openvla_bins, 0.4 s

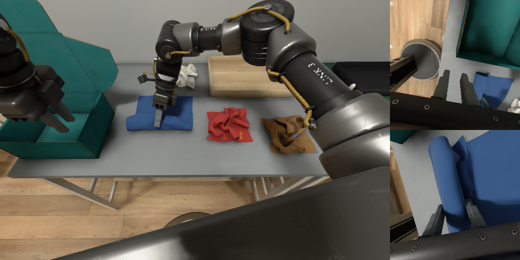R -136 -36 612, -27 84 48, 2 -49 87, 41. L -312 -17 390, 0 57 82, 1 -82 57, 22. Base. Head -14 55. Camera 513, 0 -57 -82

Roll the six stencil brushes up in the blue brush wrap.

128 124 127 84 128 128 85 128 128 128 128 128 128 52 128 128 128 128 128
